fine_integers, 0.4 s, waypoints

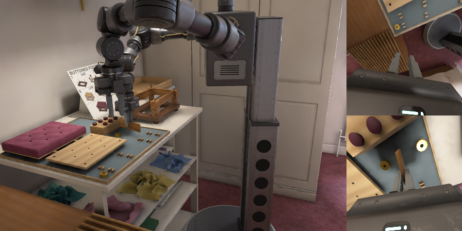R 490 -8 60, 0 0 -100, -59 -81 0, 7. L 430 400 255, 0 0 -100, -83 -56 0, 24. Base. Camera 167 1342 575, 8 -94 -33, -100 -7 -3
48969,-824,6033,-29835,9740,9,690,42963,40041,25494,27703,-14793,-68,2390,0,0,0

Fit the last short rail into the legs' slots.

47153,-13555,15149,-30572,7330,23,0,42977,40022,25499,27705,-14794,-70,2390,4,1,-1
